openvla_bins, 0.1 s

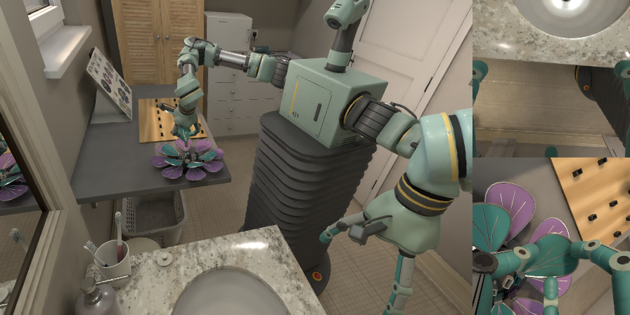R -216 -108 1025, -26 44 86, 63 -59 50, 42, tips 0 -24 146, 26 16 146, -28 16 146. L 229 179 424, -9 81 58, -79 -41 45, 142, tips 0 82 147, 71 -41 147, -71 -41 147. Base. Camera 645, 9 -81 -58

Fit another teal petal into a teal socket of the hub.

128 128 128 128 128 128 49 128 128 128 128 128 128 128 128 128 128 128 128 128 128 128 255 128 128 128 128 128 128 128 128 128 128 128 128
